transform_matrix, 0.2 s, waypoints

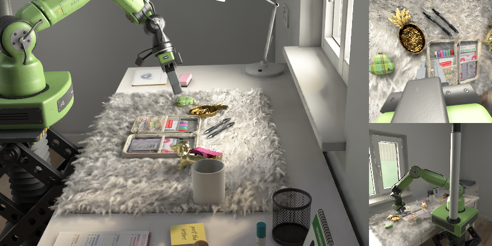R 450 228 101, 32 -33 -89, 7 -93 37, 20. Camera 601 -1466 697, -7 92 -39, 100 6 -5
matrix: 0.945 0.073 0.318 0.450 0.183 -0.925 -0.332 0.228 0.270 0.372 -0.888 0.101; gripper: 0.020

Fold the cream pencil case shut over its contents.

matrix: 0.952 -0.016 0.306 0.456 0.092 -0.937 -0.336 0.228 0.292 0.348 -0.891 0.071
